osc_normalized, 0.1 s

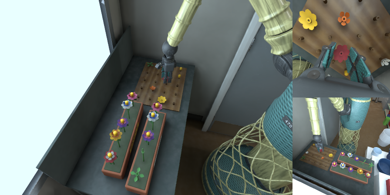R 508 -559 96, 1 -1 -100, -4 -100 1, 41. Base. Camera 808 221 912, -13 -62 -78, -97 22 -2

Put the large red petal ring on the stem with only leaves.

[0.051, 0.097, 0.097, 0.000, 0.000, 0.000, 0.32, 0.000, 0.000, 0.000]
